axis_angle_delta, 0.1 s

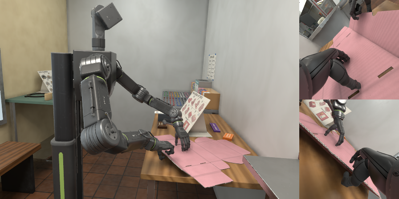R 412 -119 38, 37 17 -91, 83 37 41, 18, tips 14 18 91, 14 60 91, 5 37 63, -8 34 56, -17 33 50. L 511 54 14, 1 -2 -100, -30 95 -2, 72, tips 12 4 104, 18 -81 105, 4 -81 105, -10 -81 102, -24 -81 89. Base. Camera 234 -1055 503, 8 98 -19, 100 -7 4

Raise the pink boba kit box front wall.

right position: 0.0 0.0 0.0; gripper: 1.0; thumb: 0.0 0.6 -0.1; index: 0.0 -0.5 0.0; middle: 0.0 0.0 0.0; ring: 0.0 0.0 0.0; little: -0.1 0.0 0.0
left position: -0.1 0.0 -0.4; rotation: -0.54 0.65 0.53 0.5; gripper: 5.8; thumb: 0.5 -0.9 0.1; index: 0.0 0.0 0.0; middle: -0.1 0.5 0.1; ring: 0.0 0.0 0.0
base: 0.0 0.0 0.0
